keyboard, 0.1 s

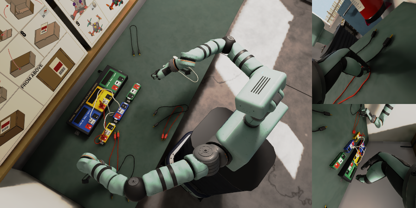R 83 1121 616, -47 77 44, -68 0 -73, 10, tips 12 23 105, 13 56 106, 6 36 62. L -123 1318 137, 0 100 0, -99 0 16, 0, tips 12 -34 104, 14 -46 105, 5 -37 61. Base. Camera 1333, 7 93 37, 100 -8 0

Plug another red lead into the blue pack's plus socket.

L> r8 w2 z8 thumb 0 4 0 index 0 -4 0 middle 0 0 1
